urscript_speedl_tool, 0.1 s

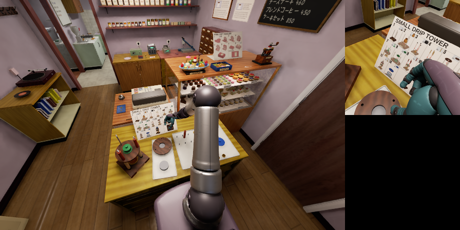R -40 699 596, -35 89 -29, -65 0 76, 22, tips 15 21 124, 15 72 125, 6 43 74, -10 41 66, -21 39 60. Base. Camera 978, 0 70 72, 100 0 0

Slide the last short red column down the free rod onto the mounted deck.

speedl(in_tool([-0.229, -0.046, -0.022, -0.05, -0.04, 0.11]), a=5)
rq_move(197)
set_thumb([0.000, 0.000, 0.000])
set_index([0.000, 0.000, 0.000])
set_middle([0.000, 0.000, 0.000])
set_ring([0.000, 0.000, 0.000])
set_little([0.000, 0.000, 0.000])
set_base([0.000, 0.000, 0.00])
